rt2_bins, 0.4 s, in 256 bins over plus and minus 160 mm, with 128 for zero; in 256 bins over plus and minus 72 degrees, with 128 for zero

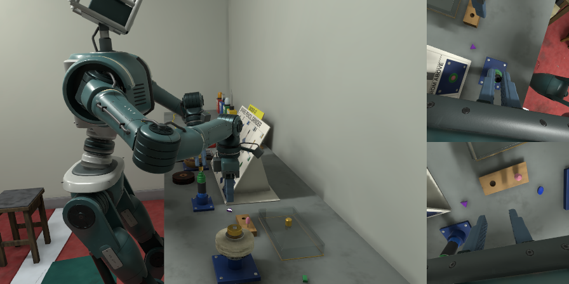R 390 -228 901, -1 0 -100, 0 -100 0, 38. L 313 -90 955, 7 -43 -90, -99 -17 0, 11. Base. Camera 294 -1113 1320, 6 96 -28, 100 -7 -3

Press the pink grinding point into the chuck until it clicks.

0 128 128 128 128 128 128 166 128 128 128 128 128 128 198 128 128 128
